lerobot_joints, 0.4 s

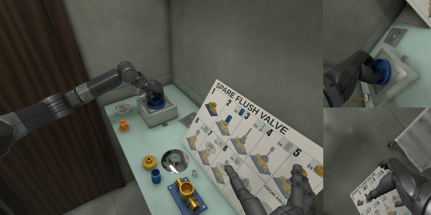R joints 18 30 -9 138 5 -53 113, 497 -181 304, 70 71 -2, 71 -70 11, 96, tips 15 -12 123, 21 106 124, 4 106 125, -13 107 122, -28 104 102. L joints 56 47 -38 76 56 -66 -9, 622 385 84, 7 16 -98, -94 34 -1, 6, tips 15 -32 124, 16 -62 125, 7 -45 62, -10 -42 56, -22 -41 51. Torso joints 264. Base. Camera 240 -248 636, 43 66 -62, 81 -59 -7
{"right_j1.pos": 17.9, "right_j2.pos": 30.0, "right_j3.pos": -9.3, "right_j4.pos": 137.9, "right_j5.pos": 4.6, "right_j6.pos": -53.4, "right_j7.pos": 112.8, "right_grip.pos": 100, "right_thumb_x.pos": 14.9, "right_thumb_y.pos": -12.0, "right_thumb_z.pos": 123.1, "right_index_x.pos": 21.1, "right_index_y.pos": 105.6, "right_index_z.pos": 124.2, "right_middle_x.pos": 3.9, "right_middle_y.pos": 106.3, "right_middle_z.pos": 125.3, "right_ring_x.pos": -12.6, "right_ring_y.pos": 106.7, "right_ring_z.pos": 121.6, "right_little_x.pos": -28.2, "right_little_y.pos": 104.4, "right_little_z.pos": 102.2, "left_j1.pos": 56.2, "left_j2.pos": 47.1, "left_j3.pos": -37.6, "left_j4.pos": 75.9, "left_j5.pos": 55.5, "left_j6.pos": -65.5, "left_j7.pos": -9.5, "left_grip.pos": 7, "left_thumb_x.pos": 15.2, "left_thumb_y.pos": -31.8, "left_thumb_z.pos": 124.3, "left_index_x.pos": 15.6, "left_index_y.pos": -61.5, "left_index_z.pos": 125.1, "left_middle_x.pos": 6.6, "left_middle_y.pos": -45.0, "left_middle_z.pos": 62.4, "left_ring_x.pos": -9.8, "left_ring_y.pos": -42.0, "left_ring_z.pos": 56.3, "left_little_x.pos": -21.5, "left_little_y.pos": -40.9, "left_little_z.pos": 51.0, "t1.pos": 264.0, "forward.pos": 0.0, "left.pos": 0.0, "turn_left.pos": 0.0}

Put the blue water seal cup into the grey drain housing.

{"right_j1.pos": 17.9, "right_j2.pos": 30.0, "right_j3.pos": -9.3, "right_j4.pos": 137.9, "right_j5.pos": 4.6, "right_j6.pos": -53.4, "right_j7.pos": 112.8, "right_grip.pos": 100, "right_thumb_x.pos": 14.9, "right_thumb_y.pos": -12.0, "right_thumb_z.pos": 123.1, "right_index_x.pos": 21.1, "right_index_y.pos": 105.6, "right_index_z.pos": 124.3, "right_middle_x.pos": 3.9, "right_middle_y.pos": 106.3, "right_middle_z.pos": 125.3, "right_ring_x.pos": -12.6, "right_ring_y.pos": 106.7, "right_ring_z.pos": 121.6, "right_little_x.pos": -28.2, "right_little_y.pos": 104.3, "right_little_z.pos": 102.2, "left_j1.pos": 55.2, "left_j2.pos": 46.9, "left_j3.pos": -37.7, "left_j4.pos": 75.5, "left_j5.pos": 55.2, "left_j6.pos": -64.3, "left_j7.pos": -9.7, "left_grip.pos": 0, "left_thumb_x.pos": 17.1, "left_thumb_y.pos": -48.5, "left_thumb_z.pos": 118.8, "left_index_x.pos": 18.4, "left_index_y.pos": -45.7, "left_index_z.pos": 120.1, "left_middle_x.pos": 6.6, "left_middle_y.pos": -45.1, "left_middle_z.pos": 62.4, "left_ring_x.pos": -10.0, "left_ring_y.pos": -42.2, "left_ring_z.pos": 56.1, "left_little_x.pos": -20.9, "left_little_y.pos": -40.5, "left_little_z.pos": 51.3, "t1.pos": 264.0, "forward.pos": 0.0, "left.pos": 0.0, "turn_left.pos": 0.0}
